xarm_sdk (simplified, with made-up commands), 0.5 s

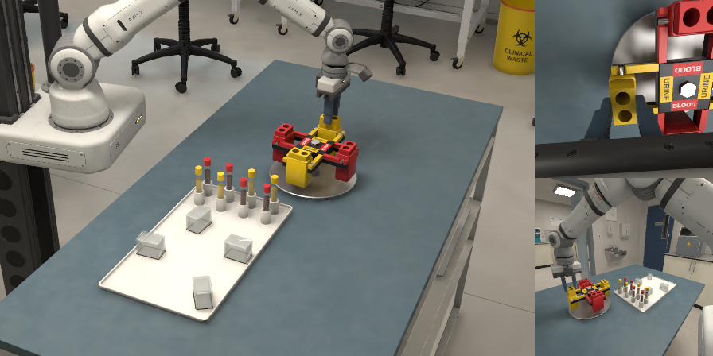R 686 170 140, -1 -1 -100, -26 -97 1, 28. Base. Camera 920 -1674 1093, -18 83 -53, 97 23 3
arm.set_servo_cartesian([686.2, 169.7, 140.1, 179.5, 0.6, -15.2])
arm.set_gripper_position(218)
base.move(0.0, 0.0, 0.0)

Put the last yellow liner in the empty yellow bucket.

arm.set_servo_cartesian([686.5, 170.0, 123.6, 179.5, 0.7, -15.2])
arm.set_gripper_position(3)
base.move(-0.1, 0.0, 0.0)
